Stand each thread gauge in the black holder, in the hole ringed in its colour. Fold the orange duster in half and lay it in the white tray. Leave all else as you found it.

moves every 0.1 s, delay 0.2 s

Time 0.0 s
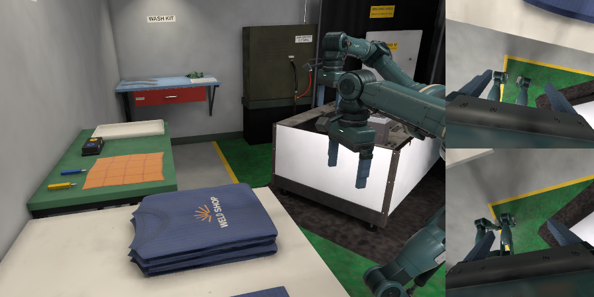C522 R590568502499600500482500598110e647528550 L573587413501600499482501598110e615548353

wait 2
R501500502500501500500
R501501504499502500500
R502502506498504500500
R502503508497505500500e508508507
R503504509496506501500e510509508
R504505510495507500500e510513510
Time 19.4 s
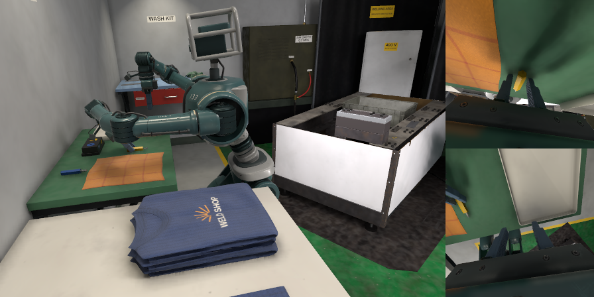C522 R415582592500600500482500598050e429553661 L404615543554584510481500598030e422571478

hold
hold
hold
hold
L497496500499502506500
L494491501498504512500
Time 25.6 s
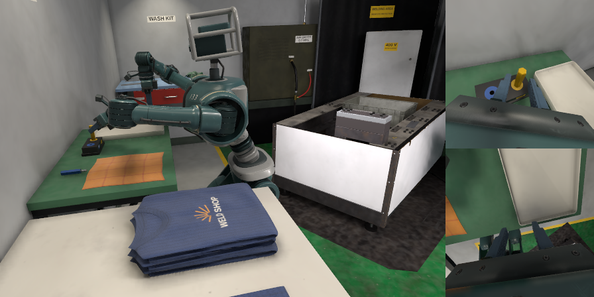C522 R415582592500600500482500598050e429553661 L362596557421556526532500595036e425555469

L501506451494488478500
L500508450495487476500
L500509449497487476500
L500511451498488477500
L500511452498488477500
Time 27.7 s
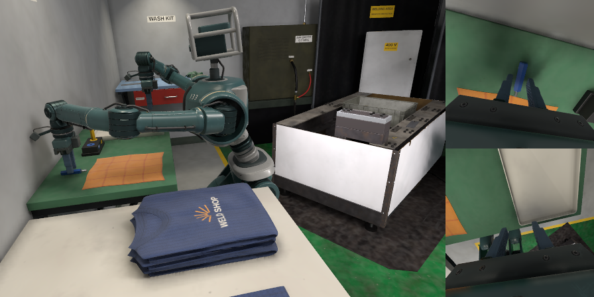C522 R415582592500600500482500598050e429553661 L363616493501600500479500598029e429561456

hold
L500500500500499500471
hold
hold
hold
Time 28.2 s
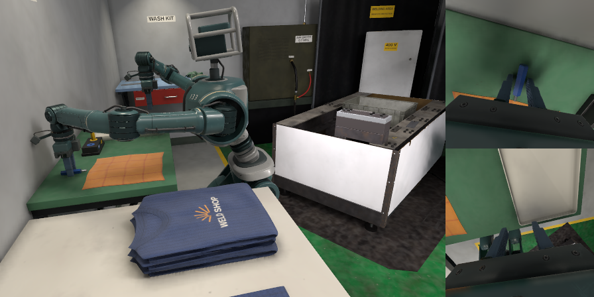C522 R415582592500600500482500598050e429553661 L363617493500600500479500598020e429561456

hold
hold
L505496506
L512491514
L522490525
L530492535501501500500
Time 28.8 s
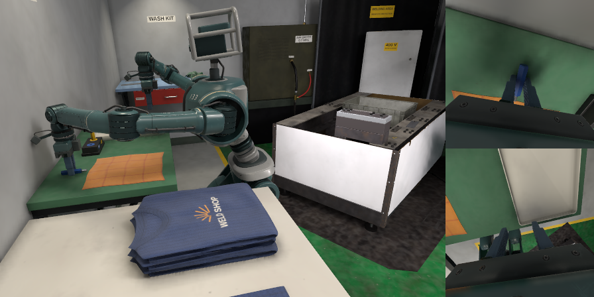C522 R414582592501600500482500598050e429553661 L364616494500600500479500598017e429560455

L534495541
L534496541
L534498542
L534500541
L535501541
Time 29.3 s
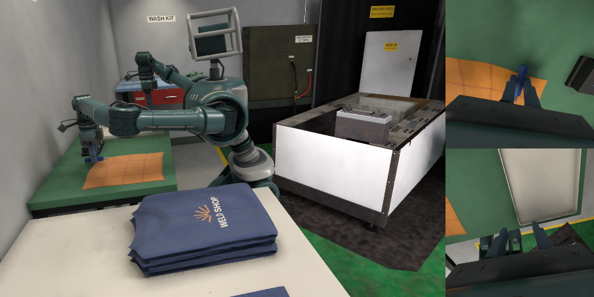C522 R415582592501600500482500598050e429553661 L381612515500600500479500598017e429558457

L534502541e494494519
L534504541
L532506539
L525506531
L517507522
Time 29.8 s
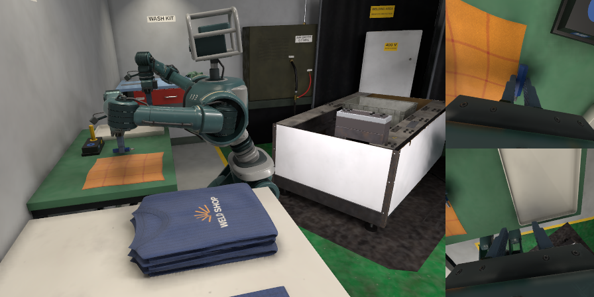C522 R415582592501600500482500598050e429553661 L400614538500600500479500598017e425556468

L510507512
L505506505500500500515
L502503502
hold
hold
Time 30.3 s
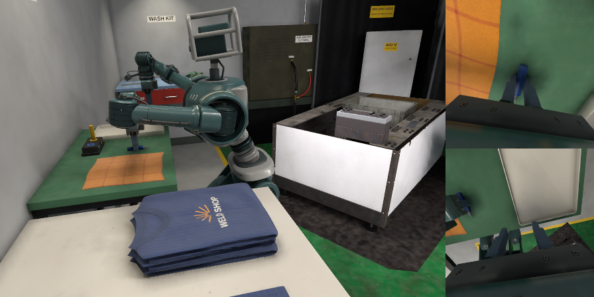C522 R415582592500600500482500598050e429553661 L407617546500600500479500598022e424557473

L500501499500500499504
L500499499501500495500
L499496499502500491500
L497494499503500487500
L497494500503501484500
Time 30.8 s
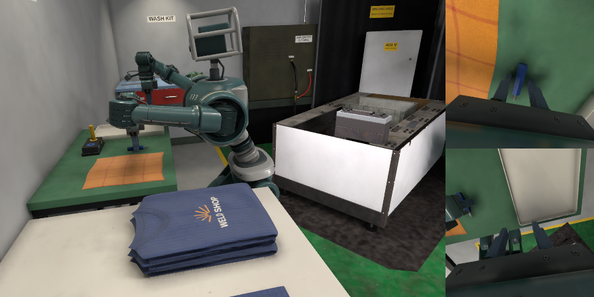C522 R415582592500600500482500598050e429553661 L407616546505600501479500598036e423558473

L497495499503501483500
L497496499504500483500
L497498499504500482500
L497499500503500483500
L498500500502500486500
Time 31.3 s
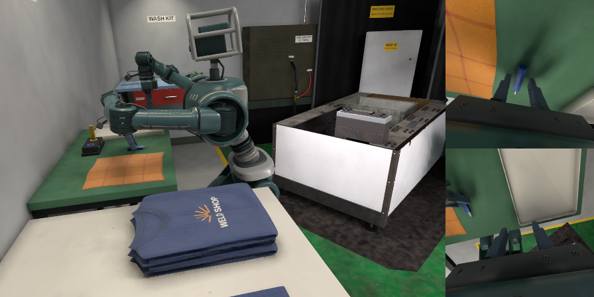C522 R415582592500600500482500598050e429553661 L405614546535593508480499598036e422565476

L499501500502500489500
hold
hold
L500500500500500500500
hold
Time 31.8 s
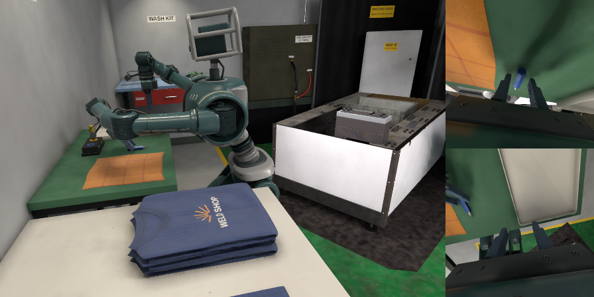C522 R415582592500600500482500598050e429553661 L404614546553584511480499598036e421569480

hold
L500503499500500500493
L499505498
L499504498499500500500
hold
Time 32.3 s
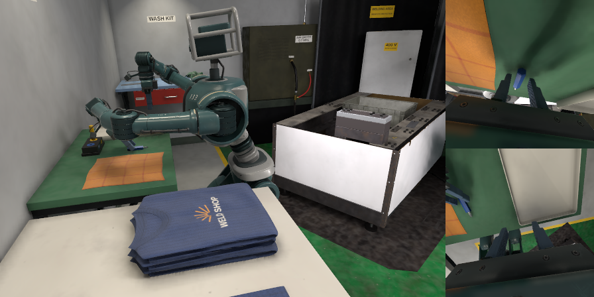C522 R415582592500600500482500598050e429553661 L404614546553584512480499598029e421569480

hold
L500500500500500500471
hold
hold
hold
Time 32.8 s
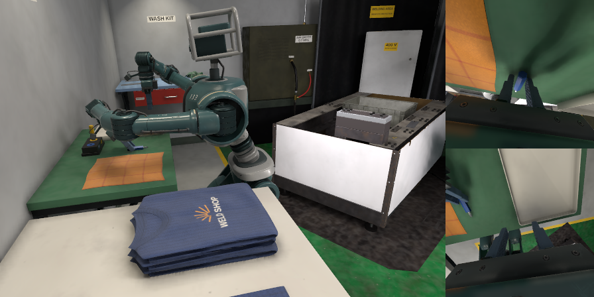C522 R415582592500600500482500598050e429553661 L404615545553584511480500598018e421569480

hold
hold
L497492500499501506500
L493483500498502513500
L485475499497504521500
L477472498496505526500
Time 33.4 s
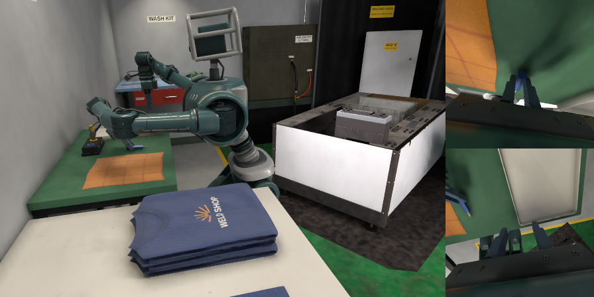C522 R415582592501600500482500598050e429553661 L402612545545589509481500598017e421566479

L472473498496505528500
L468476498497505529500e507468496
L466479499497505530500
L465480499498505530500
L465482499499505529500
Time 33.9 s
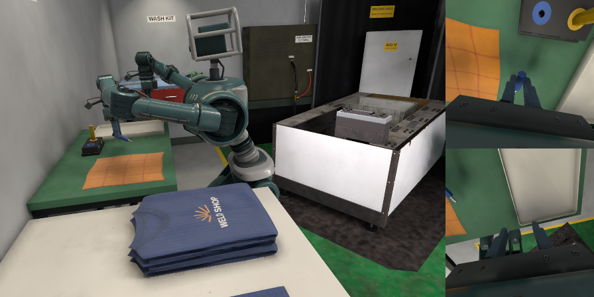C522 R415582592500600500482500598050e429553661 L387598544494600499491500600017e425548478

L465484499499505529500
L466487500500505529500
L468490500500505529500
L472493500501505529500
L476496500501505528500
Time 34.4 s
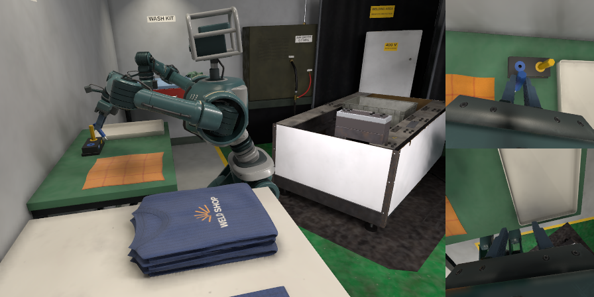C522 R415582592500600500482500598050e429553661 L367590544441581501501500600017e427542473

L484499500501504523500
L492502500501502516500
L497502501501501508500
hold
hold
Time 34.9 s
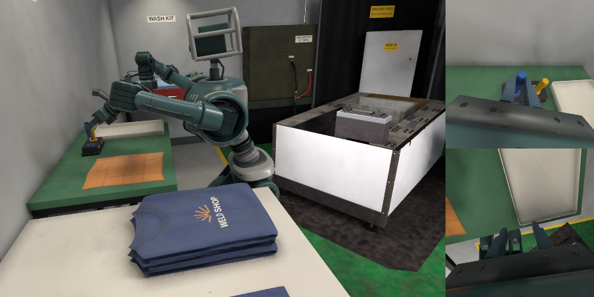C522 R415582592500600500482500598050e429553661 L360590544417555506507500600017e428544470

L501500499500500500500
L501502499
L500505500
L500506500
L500505500
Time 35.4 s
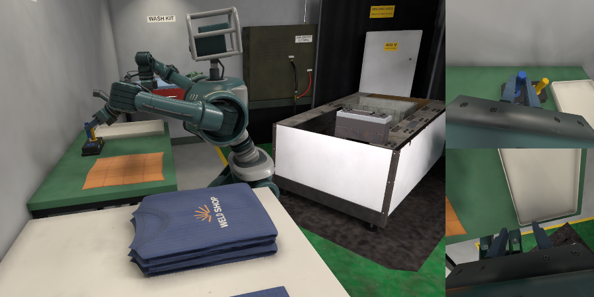C522 R415582592500600500482500598050e429553661 L360591544417555506507500600017e428545469

L501504500
L500505500
L500505500
L500505500
L500506500
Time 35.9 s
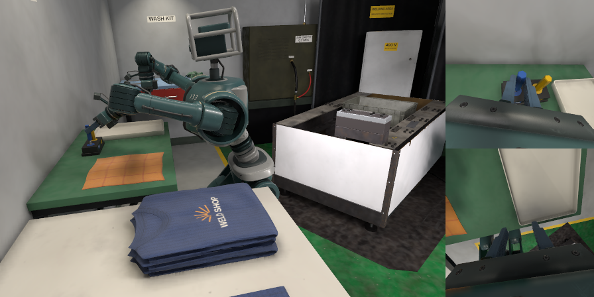C522 R415582592500600500482500598050e429553661 L360594544417555506507500600017e427546470

L500506500
L500506500
L501505500
L500505500
L500505500
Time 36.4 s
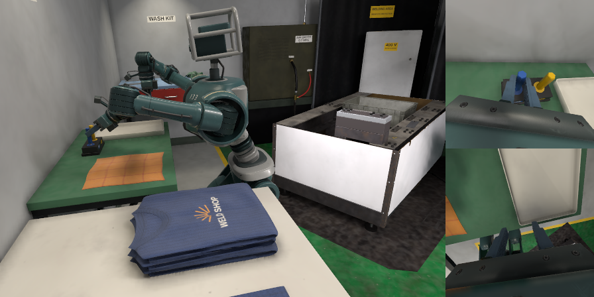C522 R415582592500600500482500598050e429553661 L360597544416555506507500600017e426548470

L500504500
L500503500
hold
hold
R502498490 L500503500500500500519
R505497479500501500500 L502502500
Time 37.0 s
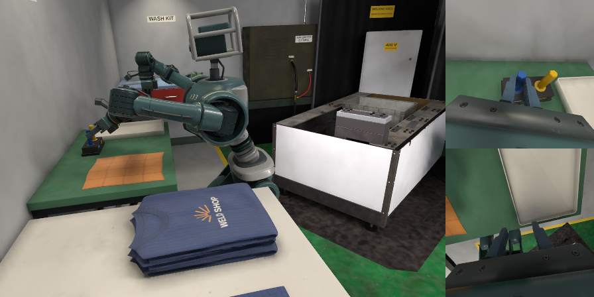C522 R415582592500600500482500598050e429553661 L360598544416554506507500600017e426549470

R507501466 L509496499
R509507456 L517489496500500498500
R510511453500500501500e473485462 L519491483500498493500
R511513451e474485458 L518497468499497487514
R511513451e476488455 L516505457499496481500
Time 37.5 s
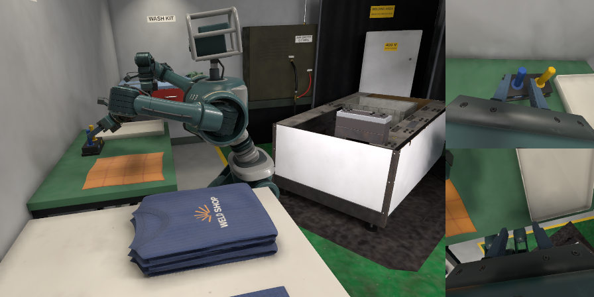C522 R418583576501600500483500599050e416547645 L365596542418556506507500600036e428546466

R510515452e479491453 L514510451499495477500
R510515453 L512514450500494476500
R510516453 L511516450500494476500
R509516453 L511518452500494475500
R510517453 L511519452501494474500
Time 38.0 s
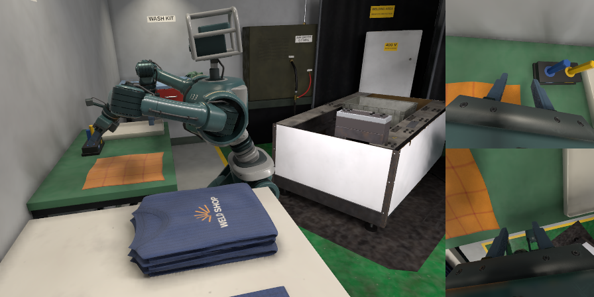C522 R425591549500600501483499599050e405542618 L374600517445583499498499600050e437545448

R510517454 L511521455502494474500
R509518454e500501452 L510522461502494474500
R509519454 L508518475502495478500
R509519454499500501500 L505513488502496485500
R510520456 L502507496500498493500
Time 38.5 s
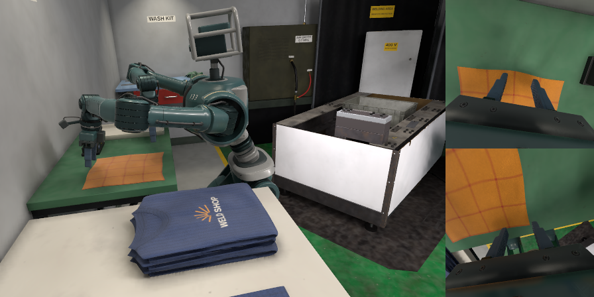C522 R431601523501600501483499599050e404544590 L380611493491600499486500599050e439553442

R509522457
R506520468 L500500500
R503515481499501500500
R501509491
hold
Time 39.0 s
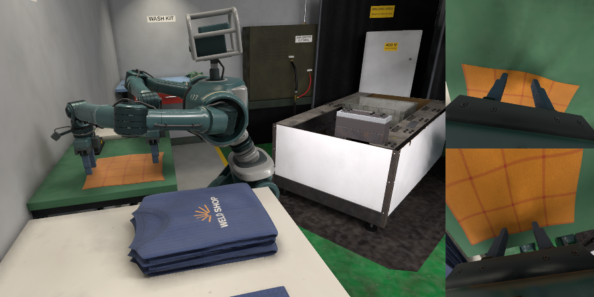C522 R436612502500600501484499599050e408549570 L381614492501600500484500599050e438554443

hold
hold
hold
R500500501500499500500
R500504503500498500500 L502503502501498500500
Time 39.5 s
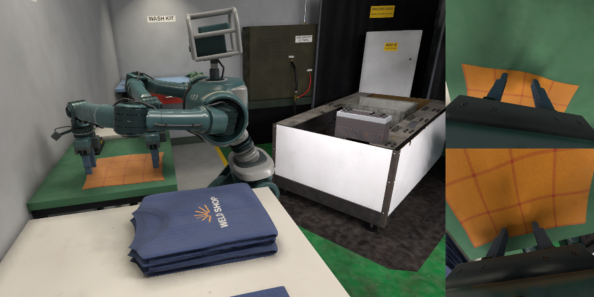C522 R436613501500600500484500599050e408550570 L381614492500600500484500599050e438554443

R500508504500497500500 L503506504501496500500
R500507503500497500500 L502506503
R499505501 L501504501
R500504501 L500503500
L500504500
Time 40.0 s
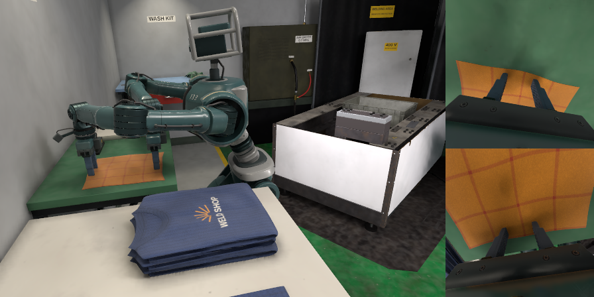C522 R436615502500600499480501598050e407551571 L382616493500600501480500598050e438555443

L499504500
R500504501501500500490 L500504500500500500490
L500504500500501500500
R500503501502501500490 L500503501501502500490
R499503502502502500490 L499503502501502500490
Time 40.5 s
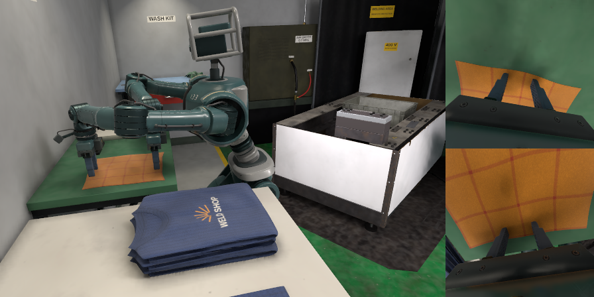C522 R436615502500600499480501598042e407551571 L382617493500600500480500598042e438555443

R499503502501502500490 L500503501501501499490
R499504502501501500490 L500504501501501499490
R499503502501501500490 L500503501500502500490
R500503502501502500490 L500503502500502500490
R500503502501502500490 L500504502501502500490
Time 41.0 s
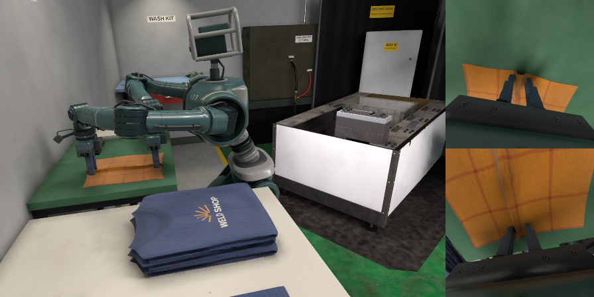C522 R436615502500600499483501599022e407551571 L382617493500600500483500599020e438555443

R499504501501501500493 L500503500501502500493
R499503501501501500494 L500503500500501499494
L500504500500500499495
R500504501 L500503500501500500495
L500503500501500500495
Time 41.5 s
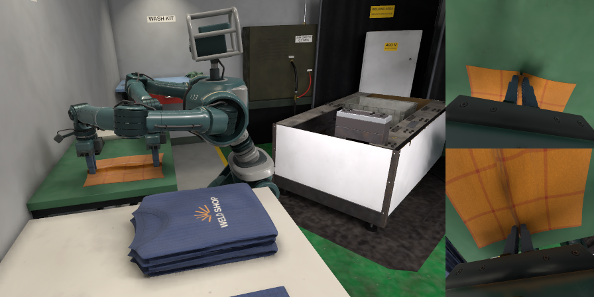C522 R436615502500600499485501599007e407551571 L382617493500600500485500599010e438556443

hold
hold
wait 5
R500495502502499500500 L501492501499499499500
R502484502502498501500 L502480501499498499500
R505469500501498501495 L504466500
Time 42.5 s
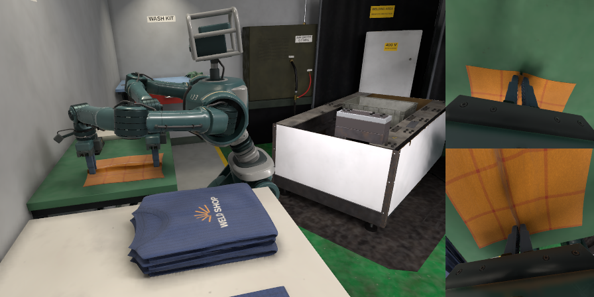C522 R436615502501600500485500599003e408551571 L382615493501600500485500599010e438555443

R507458499501498500500 L507457497500498500500
R508456501500496499500 L510455494499496500500
R509457503498493499500 L512456491498493499500
R511459505495491499500 L514458488496491498500e511476499
R512460505493489498500 L516460485493489498500
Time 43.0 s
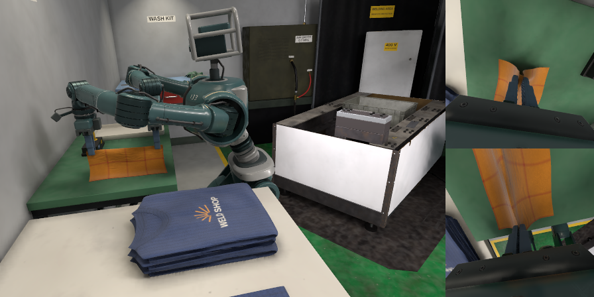C522 R440593503500600499477501597002e410541572 L386593491501600498478502597010e442545442

R511463505492488497500 L518463483491488497500e512475502
R511468504492487496500 L519468483491488496500e514471505
R510472504492487495500 L520471482491487496500e517468506
R509477504492487495500 L520476482491487496500e517471507
R507482502491487495500 L518481482491488495500e515475508
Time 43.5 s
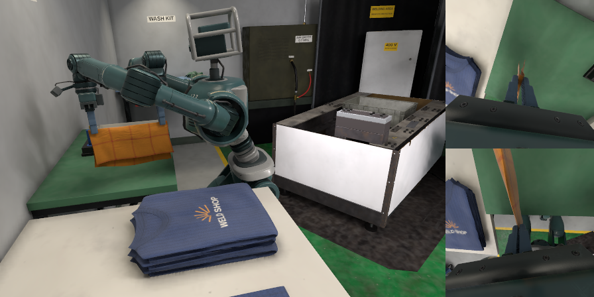C522 R446574506508599485457517588002e409537579 L396574482509598484457518588010e450530443

R505486501491488495500 L516486483492488495500e512480508
R503492501494491495500 L512492487493490496500e508487506
R501497501496494496500 L508496490495494497500e505492504
R500499500498497498500 L503499495498497498500e502496502
L501500499
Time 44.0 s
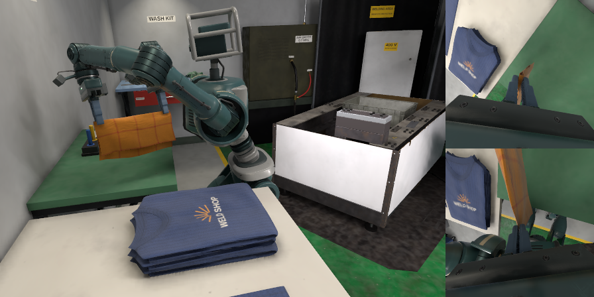C522 R448567507520594474443533575002e406542583 L404567473521594473443534575003e456520447

hold
hold
hold
hold
hold
